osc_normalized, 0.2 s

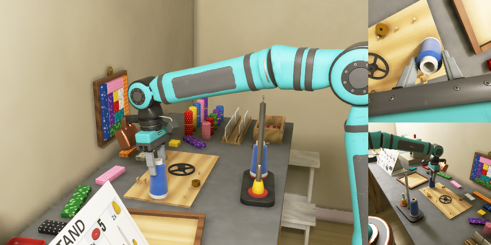R 684 62 98, -13 -2 -99, -13 99 0, 46. Base. Camera 30 867 572, 54 -78 -31, -82 -57 0

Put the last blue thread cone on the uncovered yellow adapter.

[-0.069, -0.046, 0.174, -0.001, -0.011, 0.042, 0.28, 0.000, 0.000, 0.000]
